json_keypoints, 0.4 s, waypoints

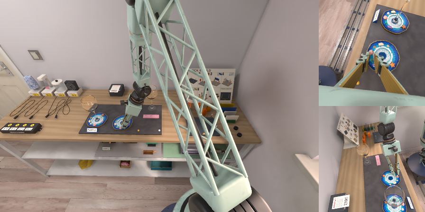R 716 114 50, 16 43 -89, 94 -35 0, 19. Base. Camera 54 172 783, 66 -34 -67, -46 -89 0
{"arm": {"points": [696.6, 62.1, 156.5, 698.0, 120.4, 49.9, 734.1, 106.8, 49.8]}, "base": [0.0, 0.0, 0.000]}

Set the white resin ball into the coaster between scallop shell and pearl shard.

{"arm": {"points": [679.0, 49.0, 186.1, 679.4, 96.2, 73.6, 721.9, 82.9, 77.0]}}
